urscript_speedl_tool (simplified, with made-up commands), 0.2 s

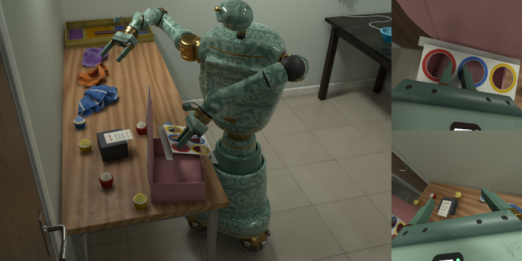R -357 729 1653, -57 50 -66, -71 12 70, 110. L -51 894 1248, -64 74 -23, -20 12 97, 20. Base. Camera 1083, 1 56 83, 100 -1 0

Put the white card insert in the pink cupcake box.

right: speedl(in_tool([0.000, 0.000, 0.000, 0.00, 0.00, 0.00]), a=5)
right: rq_move(0)
left: speedl(in_tool([0.100, -0.034, 0.069, -0.11, 0.19, 0.34]), a=5)
left: rq_move(210)
set_base([0.000, 0.000, 0.00])
